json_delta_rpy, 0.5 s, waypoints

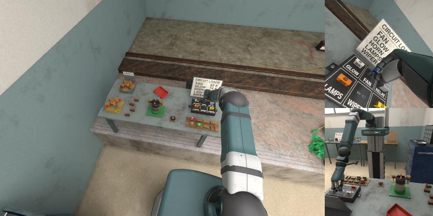R 775 77 77, 8 -2 -100, 99 12 8, 3, tips 15 38 124, 20 56 125, 4 56 125. Base. Camera 9 194 974, 54 17 -82, 29 -96 0

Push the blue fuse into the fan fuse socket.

{"arm": {"position": {"x": 0.0, "y": 1.1, "z": -7.7}, "rotation": {"roll": -2.2, "pitch": 0.2, "yaw": 2.8}, "grip": 0.00, "thumb": {"thumb_x": 1.1, "thumb_y": 12.4, "thumb_z": -4.4}, "index": {"index_x": -0.3, "index_y": -8.5, "index_z": -3.1}, "middle": {"middle_x": 0.3, "middle_y": -3.7, "middle_z": -1.8}}}
